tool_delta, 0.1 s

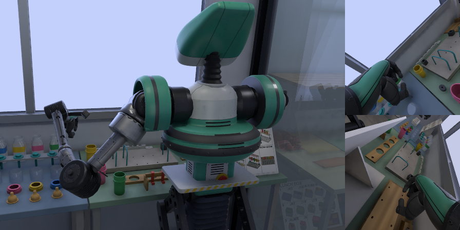R 166 595 1601, 12 99 4, -94 13 -30, 9, tips 18 30 106, 17 65 108, 6 43 74, -10 41 66, -21 39 60. L -382 529 1307, 0 95 31, 0 31 -95, 6, tips 18 -32 106, 18 -63 108, 7 -43 74, -10 -40 66, -21 -39 60. Base. Camera 724, 2 31 95, 100 -6 0

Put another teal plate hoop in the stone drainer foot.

R492443507503501499499t500500500i500500500m500500500r500500500l500500500 L500500500t500500500i500501500m500500500r500500500l500500500 B500500500
